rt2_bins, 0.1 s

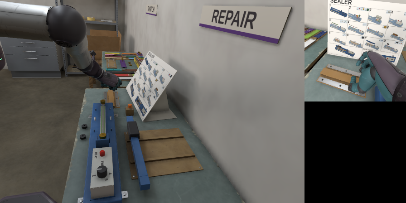R 530 344 100, 3 52 -85, 100 -5 0, 21, tips 17 22 106, 17 72 108, 7 43 74, -10 40 66, -21 39 60. Base. Camera 497 -621 511, 25 86 -45, 97 -24 8

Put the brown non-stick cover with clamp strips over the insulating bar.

0 128 134 119 128 128 128 200 128 128 128 128 128 128 128 128 128 128 128 128 128 128 128 128 128 128
